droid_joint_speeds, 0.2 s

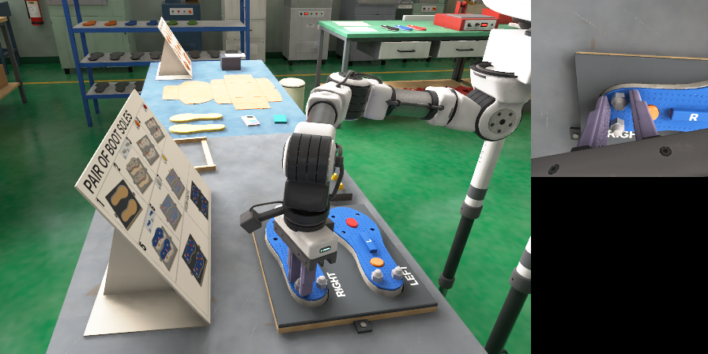R joints -5 98 -90 74 -82 92 51, 693 412 51, 0 0 -100, 47 -88 0, 25. Torso joints 575. Base. Camera 743 902 510, 2 -88 -48, -100 -3 2

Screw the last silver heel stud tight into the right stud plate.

[0.00, -0.05, 0.06, -0.01, -0.06, 0.05, -2.18, 0.78, 0.000, 0.000, 0.000, 0.00]
